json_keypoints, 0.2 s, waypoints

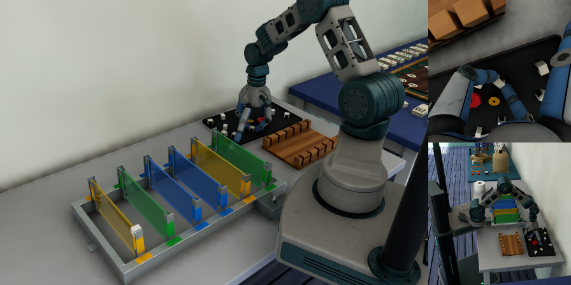R 444 -340 23, 0 0 -100, 100 2 0, 16, tips 0 -18 157, 123 0 139, 0 17 156, -123 0 139. Base. Camera 1 741 692, 40 -74 -54, -87 -49 2
{"arm": {"points": [443.5, -340.5, 142.7, 426.0, -340.2, 22.6, 461.6, -339.5, 22.7], "thumb": [0.0, -17.7, 156.6], "index": [123.3, 0.0, 138.8], "middle": [0.0, 16.9, 156.0], "ring": [-123.2, 0.0, 138.9]}, "base": [0.0, 0.0, 0.000]}

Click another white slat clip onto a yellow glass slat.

{"arm": {"points": [443.4, -340.4, 142.3, 433.7, -340.0, 22.3, 453.7, -339.6, 22.3], "thumb": [0.0, -5.7, 148.3], "index": [120.8, 0.0, 141.3], "middle": [0.0, -4.1, 142.3], "ring": [-120.8, 0.0, 140.9]}, "base": [0.3, 0.0, 0.000]}
